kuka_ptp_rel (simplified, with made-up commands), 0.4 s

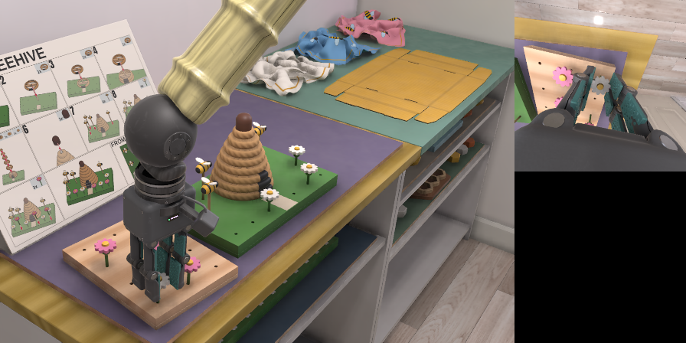R joints 136 -7 35 98 -34 -44 81, 702 122 841, 7 -3 -100, 43 90 0, 28. Torso joints 495. Camera 350 752 1414, 28 -83 -49, -94 -35 5

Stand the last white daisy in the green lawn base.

PTP_REL {A1 3.89, A2 4.08, A3 1.57, A4 1.01, A5 1.28, A6 -4.73, A7 -0.12}
GRIP(17.4)
